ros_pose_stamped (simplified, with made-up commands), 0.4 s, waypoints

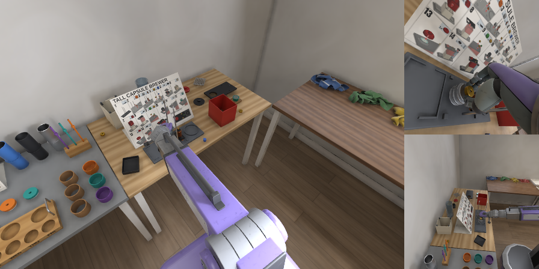R 713 -99 75, 6 -29 -96, 95 -28 14, 21, tips 14 30 121, 24 66 123, 7 67 123, -9 30 76, -17 31 67. Base. Camera 22 128 894, 55 -36 -75, -55 -84 0
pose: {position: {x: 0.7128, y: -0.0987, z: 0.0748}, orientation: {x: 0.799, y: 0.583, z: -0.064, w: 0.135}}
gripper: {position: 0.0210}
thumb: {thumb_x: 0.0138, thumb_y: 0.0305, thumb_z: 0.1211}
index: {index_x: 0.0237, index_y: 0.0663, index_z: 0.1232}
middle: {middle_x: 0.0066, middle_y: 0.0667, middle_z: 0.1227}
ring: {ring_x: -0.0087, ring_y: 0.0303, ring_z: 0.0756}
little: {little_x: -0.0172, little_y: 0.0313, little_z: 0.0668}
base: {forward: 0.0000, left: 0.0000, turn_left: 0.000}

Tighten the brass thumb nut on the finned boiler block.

pose: {position: {x: 0.7155, y: -0.0995, z: 0.0744}, orientation: {x: 0.961, y: 0.230, z: -0.112, w: 0.106}}
gripper: {position: 0.0060}
thumb: {thumb_x: 0.0170, thumb_y: 0.0402, thumb_z: 0.1183}
index: {index_x: 0.0227, index_y: 0.0591, index_z: 0.1212}
middle: {middle_x: 0.0064, middle_y: 0.0592, middle_z: 0.1205}
ring: {ring_x: -0.0086, ring_y: 0.0288, ring_z: 0.0698}
little: {little_x: -0.0156, little_y: 0.0297, little_z: 0.0604}
base: {forward: -0.0002, left: 0.0002, turn_left: 0.000}
